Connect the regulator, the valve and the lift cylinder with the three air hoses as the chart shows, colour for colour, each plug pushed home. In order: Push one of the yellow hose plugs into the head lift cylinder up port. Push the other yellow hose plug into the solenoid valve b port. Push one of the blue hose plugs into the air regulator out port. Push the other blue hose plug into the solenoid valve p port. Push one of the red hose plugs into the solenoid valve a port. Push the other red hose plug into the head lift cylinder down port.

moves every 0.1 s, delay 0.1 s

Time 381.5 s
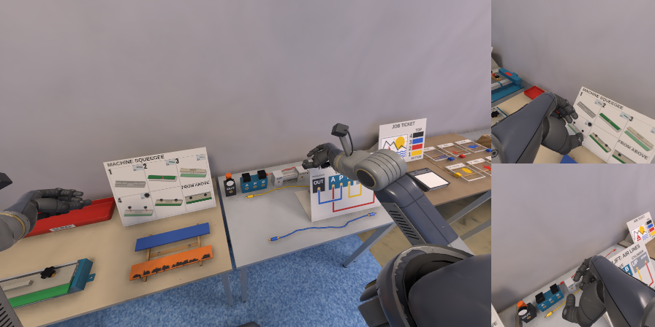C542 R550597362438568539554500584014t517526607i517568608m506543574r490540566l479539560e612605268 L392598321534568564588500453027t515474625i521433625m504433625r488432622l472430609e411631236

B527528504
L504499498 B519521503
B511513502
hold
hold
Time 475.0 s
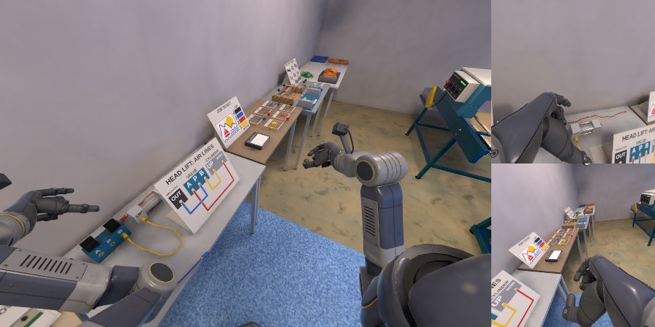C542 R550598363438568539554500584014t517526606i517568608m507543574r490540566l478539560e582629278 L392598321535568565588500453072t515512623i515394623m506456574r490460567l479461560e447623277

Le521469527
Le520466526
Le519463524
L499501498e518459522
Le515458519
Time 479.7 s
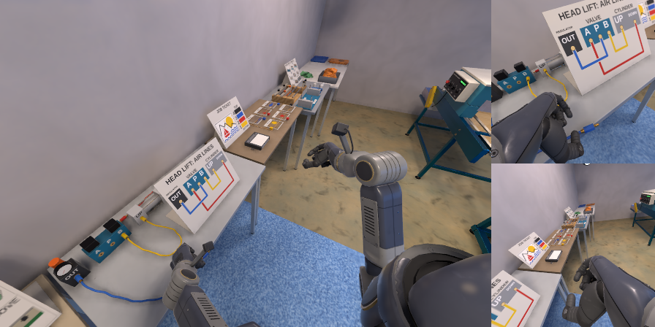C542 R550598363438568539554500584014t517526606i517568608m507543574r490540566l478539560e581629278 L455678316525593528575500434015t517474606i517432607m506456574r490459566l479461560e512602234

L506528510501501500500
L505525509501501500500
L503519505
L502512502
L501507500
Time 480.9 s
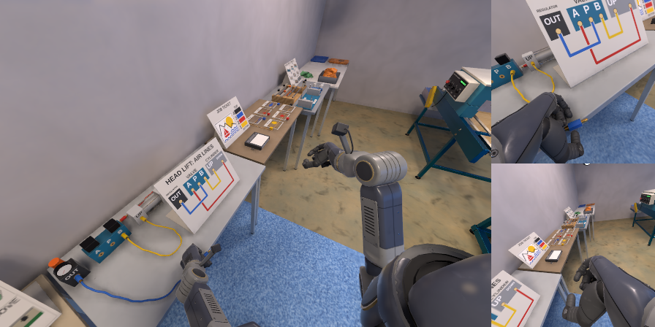C542 R550598363438568539554500584014t517526606i517568608m507543574r490540566l478539560e581629278 L459691321525593528574500433015t517474606i517432607m506456574r490459566l479461560e507609235

L500502499
hold
Lt501496500i500504501
Lt501495500
Li501505500
Li500505500
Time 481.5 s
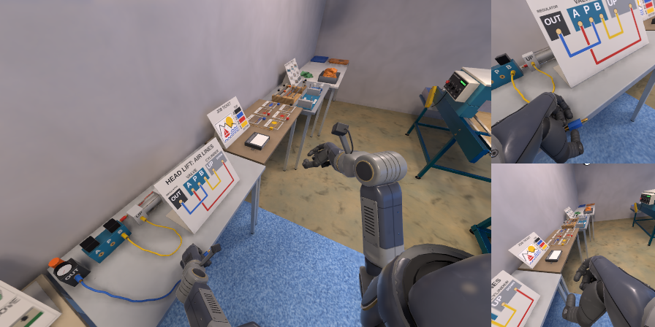C542 R550598363438568539554500584014t517526606i517568608m507543574r490540566l478539560e581629278 L458691321525593528574501433011t517471606i517435608m506456574r490459566l479461560e507609236

Lt500498500i500505500
Li500504500
Lt500497500i501504500
Lt500501500i500500501
Lt501492496i501507496m500500499r500500498l500500499
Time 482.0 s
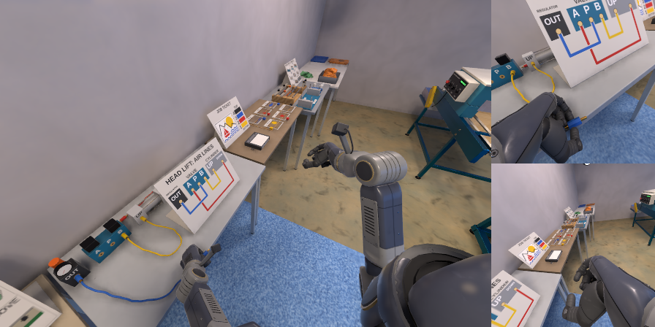C542 R550598363438568539554500584014t517526606i517568608m507543574r490540566l478539560e581629278 L458691321525593528574501433005t517468607i518440607m506456574r490459566l479461560e507609236

Lt502483490i503515490m500500497r500500497l500500497
Lt503477486i505521486l501500497
Lt502483490i503516490m500500497r500500497
Lt502486493i503514493m500500497r500500497l501499498
Lt501491496i501510496m500500497l501499498
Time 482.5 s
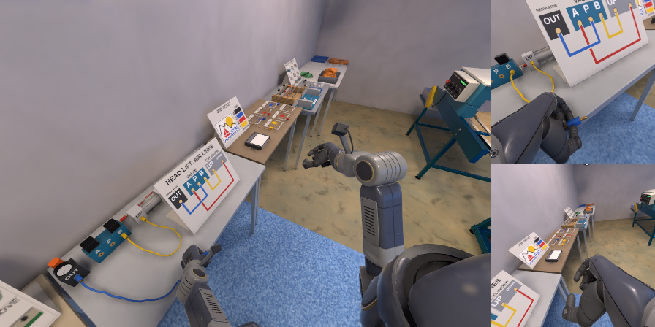C542 R550598363438568539554500584014t517526606i517568608m507543574r490540566l478539560e581629278 L459692321525593528574500433001t518465605i519442606m506456571r490460563l479461557e507609235

L499501499m500500497r500500497l500500498
L499500499t502487493i503513493m500500497l500500498
L497495499t502484491i503515491m500500497r499500497l500500498
L494489499499498499500t502485492m500500497l500499498
L486483500496495498500t501490495i502511495m500500497r500499497l500499498
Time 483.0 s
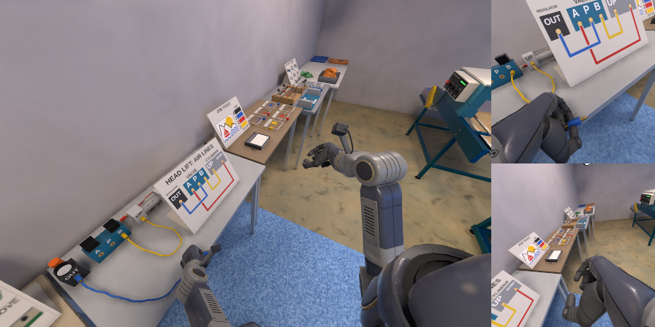C542 R550598363438568539554500584014t517526606i517568608m507543574r490540566l478539560e581629278 L458691321525593528574500433002t518466605i518442607m506456566r490460559l479460553e508609236

L476480500494492497500t501491496i501510495m500499498r500499498
L467483500493488495500r500499499l500499499
L461487501492486494500m500499499r500498499
L458489501491485493500
L457489501492485493500
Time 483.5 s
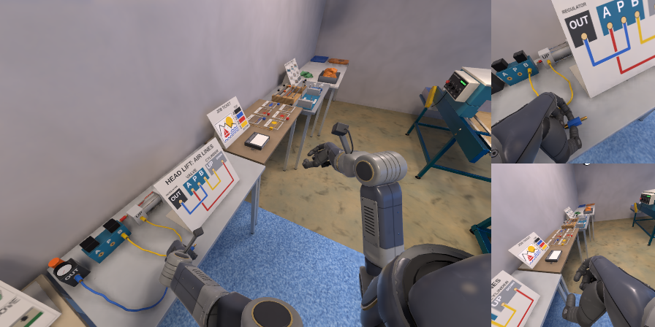C542 R550598363438568539554500584014t517526606i517568608m507543574r490540566l478539560e581629278 L445682322527594522584488447002t517466606i518442607m506455563r490458556l478459551e509596258

L458489500493486493500
L459489500493486492500
L460489500493485492500
L462491500495485492500e459475538
L467495499497484494500e465482527
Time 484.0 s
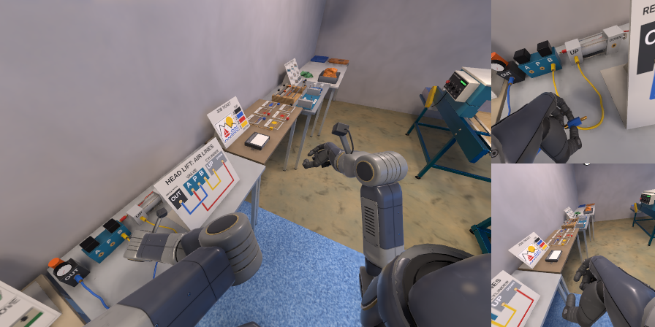C542 R550598363438568539554500584014t517526606i517568608m507543574r490540566l478539560e581629278 L423675322536592518592469475003t517466606i518442607m506455562r490457556l478458551e492581286

L474498498499483496500e474485518
L480500498500482497500e481489512
L484502497501481498500e486492508
L485504497502481499500
L484504498502481499500
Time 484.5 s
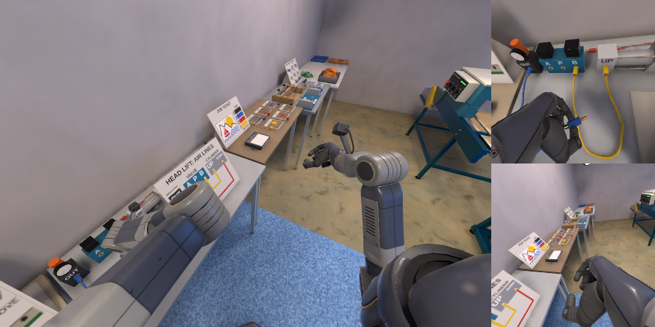C542 R550598362438568539554500584014t517526606i517568608m507543574r490540566l478539560e582629278 L410673322536589528592461507003t517466606i518442607m506455562r490457556l478458551e478574296

L484504497502481499500
L484504497502480499500
L485504498502480499500e495507501
L484503498502481499500e497509500
L485503497502481499500t502489494i503511493e495506501
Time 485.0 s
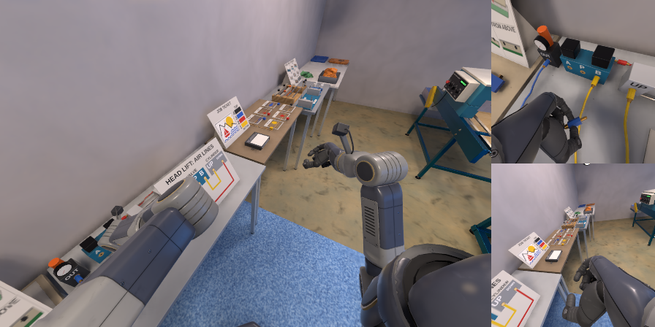C542 R550598362438568539554500584014t517526606i517568608m507543574r490540566l478539560e582629278 L401675322524587543583458538003t517466606i518442607m506455562r490457556l478458551e473575298

L484503497502480500500t502490495i502510494
L484504498502480500500
L484504498502481500500
L485503498502481500500
L485503497502480500500
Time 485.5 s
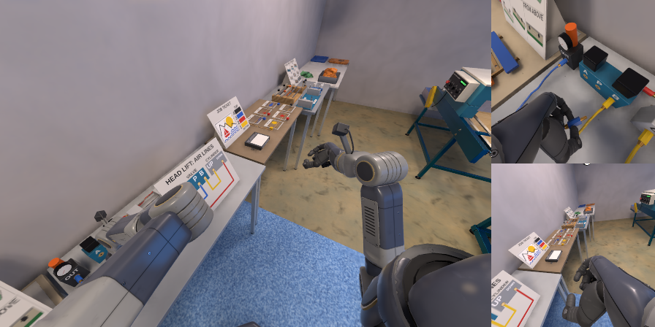C542 R550598362438568539554500584014t517526606i517568608m507543574r490540566l478539560e582629278 L392677322507585552564456563003t518466606i518442607m506455562r490457556l478458551e470579298

L484504498503481500500e490505502
L485506499503483500500e488506502
L486511500502486500500e488510501
L488515500501491500500
L491515500500495500500
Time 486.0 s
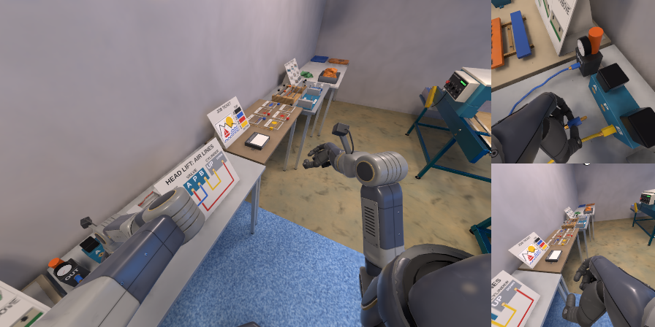C542 R550598362438568539554500584014t517526606i517568608m507543574r490540566l478539560e582629278 L383679322490583555540453579003t518466606i518442607m506455562r490457556l478458551e464584299

L495512501
hold
L499502499
hold
hold
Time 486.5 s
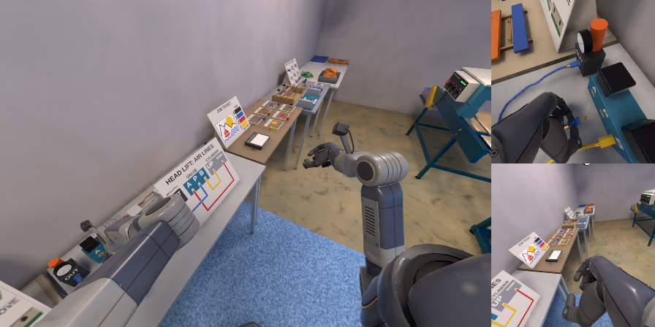C542 R550597362438568539554500584014t517526606i517568608m507543574r490540566l478539560e582629278 L380684322487583554537453580003t518466606i518442607m506455562r490457556l478458551e461588298

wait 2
L495500503
L491500506500501499500
L489501506
L490501506
L494501503
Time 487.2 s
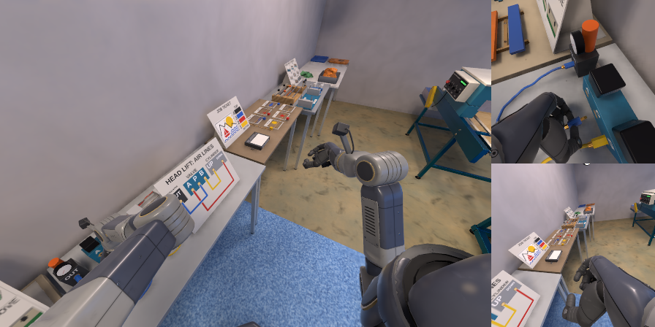C542 R550598362438568539554500584014t517526606i517568608m507543574r490540566l478539560e582629278 L378684324488583554537453580003t518466606i518442607m506455562r490457556l478458551e458589299

hold
L500500499
hold
hold
hold
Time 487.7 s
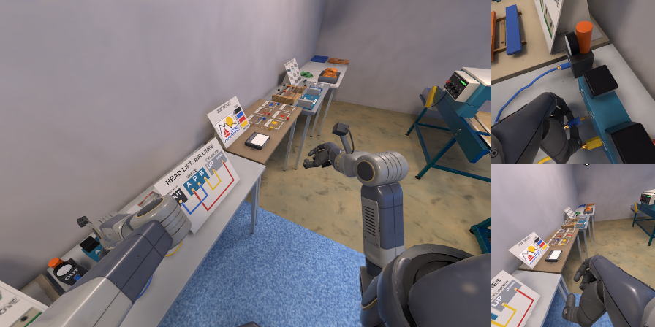C542 R550597362438568539554500584014t517526606i517568608m507543574r490540566l478539560e582629278 L376684325488583554537453580003t518466606i518442607m506455562r490457556l478458551e457589299

hold
L501502500
hold
L500501499
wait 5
L498500500
L496499500
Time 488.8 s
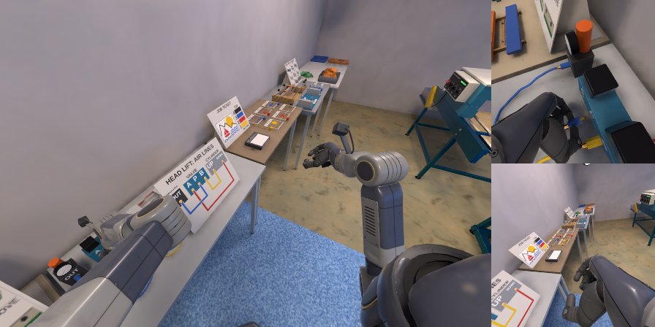C542 R550597362438568539554500584014t517526606i517568608m507543574r490540566l478539560e582629278 L376684326488583554537453580003t518466606i518442607m506455562r490457556l478458551e457590299

L496500500
L497500500
L497501500
L497501500
L497501500
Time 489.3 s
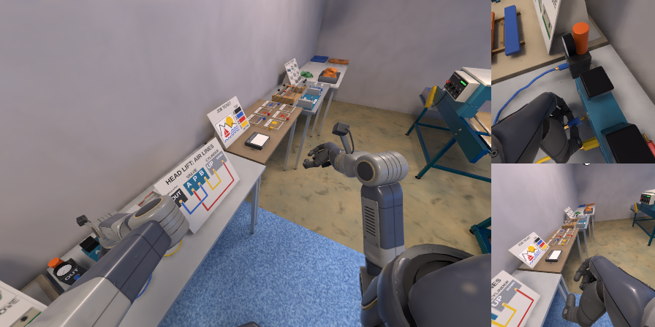C542 R550597362438568539554500584014t517526606i517568608m507543574r490540566l478539560e582629278 L375684326488583554537453580003t518466606i518442607m506455562r490457556l478458551e455590299

L497500501t500491496
L497500500
L497500499e495495502
L497501499t501489495i502511494e495495502
L496501500t502487493i503514492e496498501
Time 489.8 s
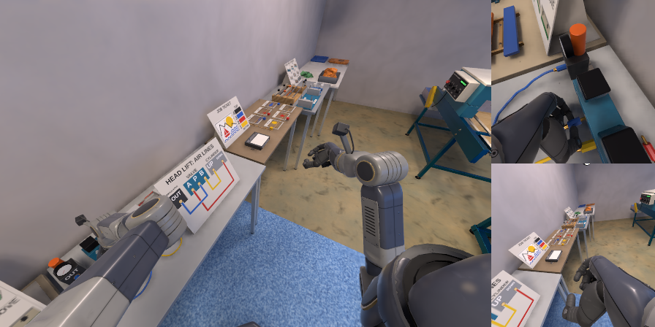C542 R550598362438568539554500584014t517526606i517568608m507543574r490540566l478539560e582629278 L373684327488583554537453580003t517466606i518442607m506455562r490457556l478458551e454590299

Lt502484492i503516490e498500500
Lt503482490i504517488
Lt503480489i504519487
Lt504478487i504521485
hold
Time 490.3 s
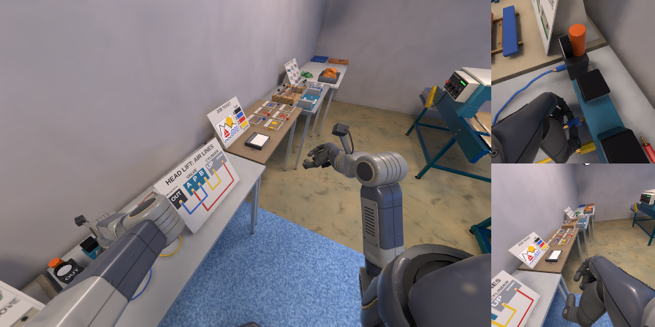C542 R550598363438568539554500584014t517526606i517568608m507543574r490540566l478539560e581629278 L373684327488583554537453580002t517465606i519442607m506455562r490457556l478458551e453590299

L495500502
L492500503
L491499504500500499500
L492499504500498499500
L492498505500497499500
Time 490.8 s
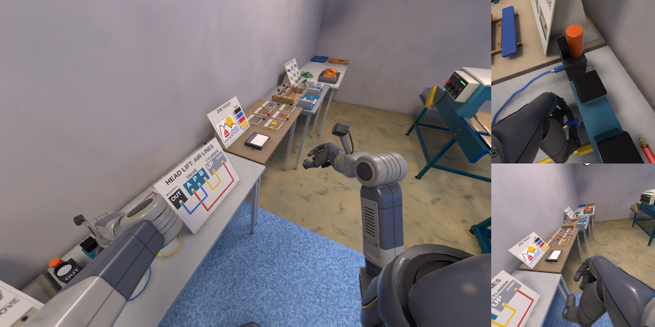C542 R550598363438568539554500584014t517526606i517568608m507543574r490540566l478539560e581629278 L371684327489584554536453581001t516465605i519442607m506455562r490457556l478458551e450590299

L492499505500497499500
L492498506500498499500
L492498505500497499500
L492498506500497499500
L492497506500498499500
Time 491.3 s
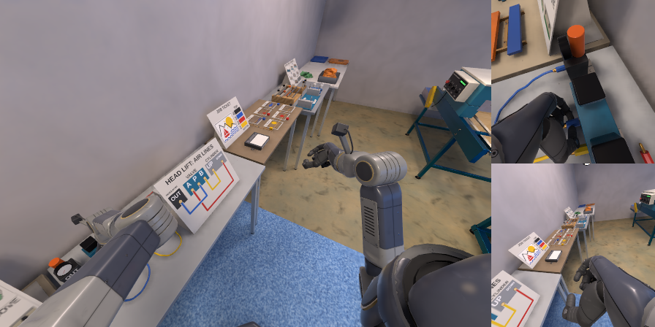C542 R550598363438568539554500584014t517526606i517568608m507543574r490540566l478539560e581629278 L370684328488585552529453583001t514464605i519442607m506455562r490457556l478458551e448590300

L491498505501501501500
L491499505501504502500
L492500505501504503500
L494500504501503502500
L493499504
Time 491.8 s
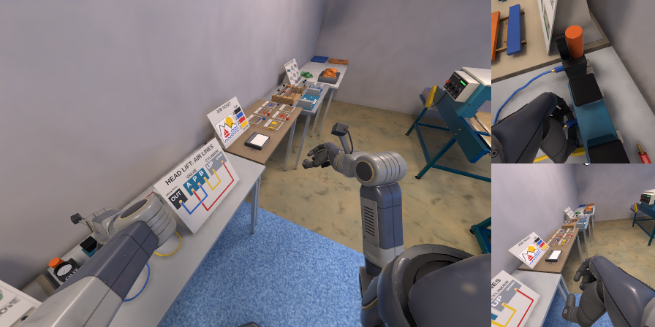C542 R550598363438568539554500584014t517526606i517568608m507543574r490540566l478539560e581629278 L370684328488585552530453583001t514464605i519442607m506455562r490457556l478458551e447591299

L493498505501500500500
hold
hold
L499500501500500500500
L499499501
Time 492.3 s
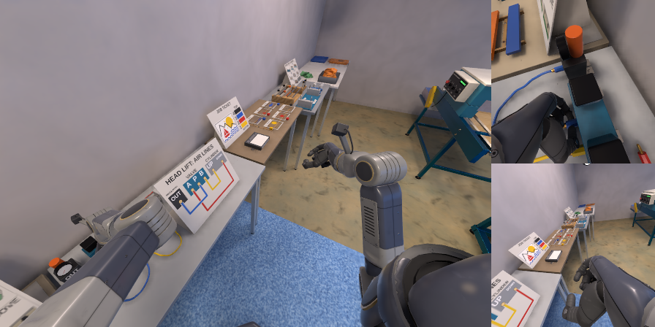C542 R550598363438568539554500584014t517526606i517568608m507543574r490540566l478539560e581629278 L369684329488584552530453583001t514464605i519442607m506455562r490457556l478458551e447591299

L500498501500501500500
L502498499
L503498499
Lt504479486i504521486
hold
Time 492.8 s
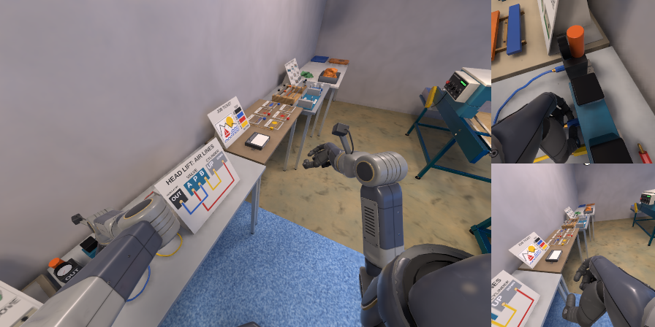C542 R550598362438568539554500584014t517526606i517568608m507543574r490540566l478539560e582629277 L371684328488584552530453583001t516465606i519442607m506455562r490457556l478458551e450591299

hold
L501499500t502488494i502512494
Lt501500500i500501500
Lt500502500i499499500
L500500500t500503501i499498499
Lt500504501i500498499
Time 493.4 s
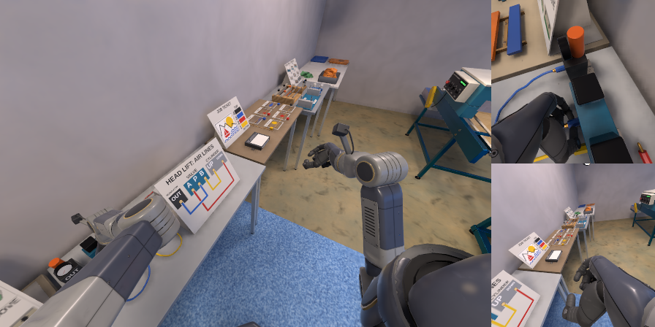C542 R550598362438568539554500584014t517526606i517568608m507543574r490540566l478539560e582629278 L371684328488584552530453583004t516466606i518439608m506455562r490457556l478458551e450590299

Lt500506501i500495499m500501503r500501502l500501501
Lt501504500i499495499m500501506r500503503l501503503
L500500498t501502499i499496500r500502506l501502505
L501497496i499499500m500500506r500501504l500501503
L502492494m500500506l500500502
